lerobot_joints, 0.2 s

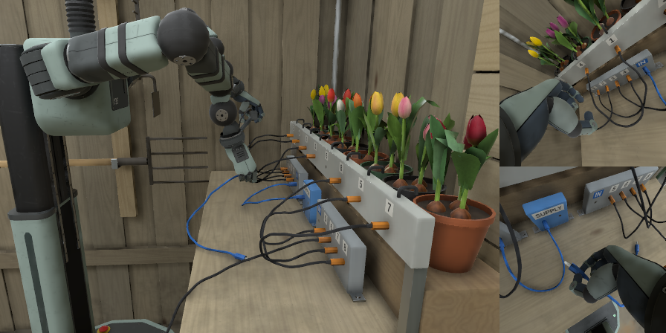R joints 104 24 65 111 60 12 67, 472 -48 925, 6 66 -75, 42 -70 -59, 2, tips 17 28 90, 15 47 92, 5 38 53, -8 36 47. L joints 134 29 47 120 67 12 17, 499 211 1035, 0 0 -100, -91 -42 0, 12, tips 14 -22 91, 14 -57 91, 5 -36 63, -8 -34 55. Torso joints 775. Base. Camera 429 -961 1198, 5 96 -26, 100 -6 -1
{"right_j1.pos": 103.9, "right_j2.pos": 24.4, "right_j3.pos": 65.1, "right_j4.pos": 110.9, "right_j5.pos": 59.8, "right_j6.pos": 11.6, "right_j7.pos": 67.2, "right_grip.pos": 3, "right_thumb_x.pos": 16.9, "right_thumb_y.pos": 28.1, "right_thumb_z.pos": 89.8, "right_index_x.pos": 15.4, "right_index_y.pos": 47.2, "right_index_z.pos": 91.8, "right_middle_x.pos": 5.3, "right_middle_y.pos": 38.2, "right_middle_z.pos": 52.6, "right_ring_x.pos": -8.5, "right_ring_y.pos": 36.0, "right_ring_z.pos": 47.1, "left_j1.pos": 133.8, "left_j2.pos": 29.4, "left_j3.pos": 47.3, "left_j4.pos": 119.7, "left_j5.pos": 67.1, "left_j6.pos": 11.8, "left_j7.pos": 16.9, "left_grip.pos": 15, "left_thumb_x.pos": 14.3, "left_thumb_y.pos": -21.7, "left_thumb_z.pos": 90.8, "left_index_x.pos": 14.2, "left_index_y.pos": -57.0, "left_index_z.pos": 91.5, "left_middle_x.pos": 5.1, "left_middle_y.pos": -36.4, "left_middle_z.pos": 62.5, "left_ring_x.pos": -8.2, "left_ring_y.pos": -33.9, "left_ring_z.pos": 55.4, "t1.pos": 774.7, "forward.pos": 0.0, "left.pos": 0.0, "turn_left.pos": 0.0}

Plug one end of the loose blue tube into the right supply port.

{"right_j1.pos": 99.0, "right_j2.pos": 26.8, "right_j3.pos": 65.8, "right_j4.pos": 105.0, "right_j5.pos": 56.6, "right_j6.pos": 11.6, "right_j7.pos": 67.4, "right_grip.pos": 0, "right_thumb_x.pos": 17.6, "right_thumb_y.pos": 40.9, "right_thumb_z.pos": 83.8, "right_index_x.pos": 18.5, "right_index_y.pos": 34.6, "right_index_z.pos": 83.8, "right_middle_x.pos": 5.4, "right_middle_y.pos": 38.2, "right_middle_z.pos": 52.7, "right_ring_x.pos": -8.4, "right_ring_y.pos": 35.9, "right_ring_z.pos": 46.4, "left_j1.pos": 133.9, "left_j2.pos": 29.4, "left_j3.pos": 47.4, "left_j4.pos": 119.7, "left_j5.pos": 67.1, "left_j6.pos": 11.6, "left_j7.pos": 16.8, "left_grip.pos": 15, "left_thumb_x.pos": 14.3, "left_thumb_y.pos": -21.8, "left_thumb_z.pos": 90.8, "left_index_x.pos": 14.2, "left_index_y.pos": -56.8, "left_index_z.pos": 91.5, "left_middle_x.pos": 5.1, "left_middle_y.pos": -36.5, "left_middle_z.pos": 62.7, "left_ring_x.pos": -8.2, "left_ring_y.pos": -33.8, "left_ring_z.pos": 55.5, "t1.pos": 773.5, "forward.pos": -0.1, "left.pos": 0.0, "turn_left.pos": 0.0}
